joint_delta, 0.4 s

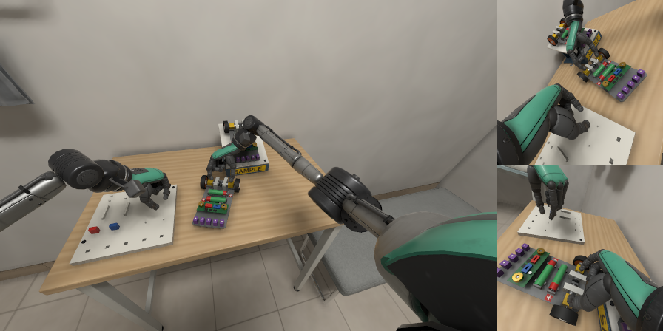R joints 60 24 -36 55 82 -83 -41, 582 -149 901, -29 17 -94, 51 86 0, 36, tips 16 11 124, 15 82 125, 6 43 75, -10 40 66, -21 39 59. L joints 64 40 -64 104 63 -63 11, 513 49 942, 0 -1 -100, -69 72 -1, 10, tips 16 -29 125, 15 -65 126, 6 -43 72, -10 -40 64, -21 -39 57. Torso joints 279. Base. Head -24 34. Camera 118 -35 1345, 70 -34 -63, -41 -91 4

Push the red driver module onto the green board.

R492499502492502507487499t495501500i500500500m500500500r500501500l500500500 L475617522549453506630501t499500500i500501500m500500502r500500502l500500502 B500500500 E501500
